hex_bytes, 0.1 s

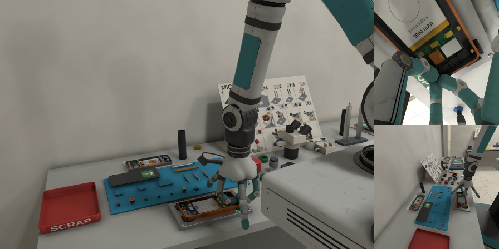R 120 478 764, -1 100 3, 94 0 33, 4, tips 0 -10 132, 108 -35 134, 7 8 133, -7 8 133, -110 -35 132. Base. Camera 501, -1 31 95, 100 4 0

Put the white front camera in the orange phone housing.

800800800800800800FA78007EE811800800800800800800800800800800800800800800800
